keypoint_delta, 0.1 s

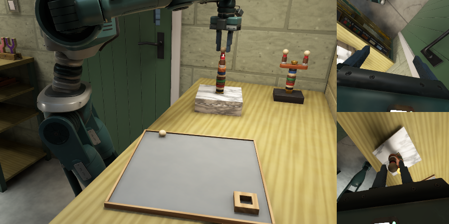R 222 203 1108, 1 100 0, 82 -1 -57, 31. L -55 131 1394, 0 100 0, -12 0 99, 110. Base. Camera 436, 0 40 92, 100 -1 0

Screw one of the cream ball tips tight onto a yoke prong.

R500500500496500503503500498 B500500500
